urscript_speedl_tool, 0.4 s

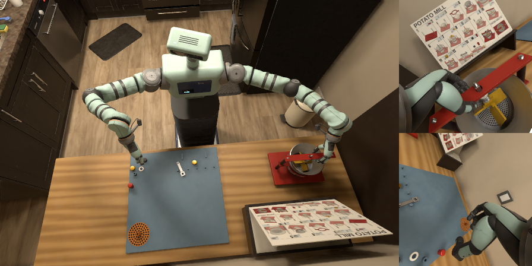R -290 920 311, -14 99 -4, 51 3 -86, 28, tips 13 12 90, 13 67 92, 5 36 62. L 566 1007 344, -25 97 -1, -7 -1 100, 25, tips 12 -20 105, 17 -57 106, 3 -57 105. Base. Camera 1207, -1 90 43, 100 1 0

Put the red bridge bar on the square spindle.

speedl(in_tool([0.000, 0.000, 0.000, 0.00, 0.00, 0.00]), a=5) # right
rq_move(167) # right
set_thumb([0.000, 0.000, 0.000]) # right
set_index([0.000, 0.000, 0.000]) # right
set_middle([0.000, 0.000, 0.000]) # right
speedl(in_tool([-0.005, 0.000, 0.014, 0.00, 0.00, 0.00]), a=5) # left
rq_move(224) # left
set_thumb([0.000, 0.000, 0.000]) # left
set_index([0.000, 0.000, 0.000]) # left
set_middle([0.000, 0.000, 0.000]) # left
set_base([0.000, 0.000, 0.000])
